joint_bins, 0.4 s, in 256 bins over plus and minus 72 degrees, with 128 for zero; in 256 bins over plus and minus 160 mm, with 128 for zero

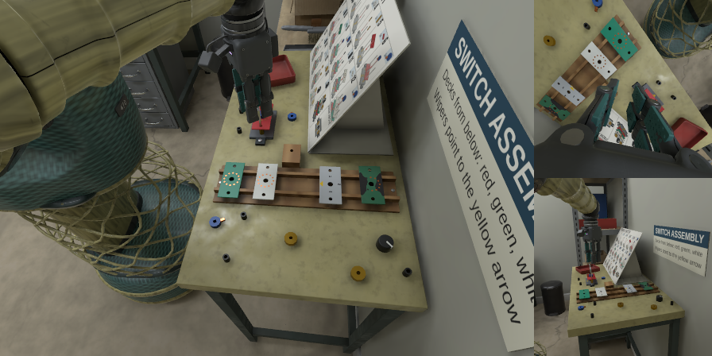R joints 132 43 67 124 -61 -81 43, 557 -110 160, 0 0 -100, -48 87 0, 26. Torso joints 427. Camera 642 -550 521, -11 59 -80, 99 7 -8

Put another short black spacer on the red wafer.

135 146 119 132 125 122 142 58 127
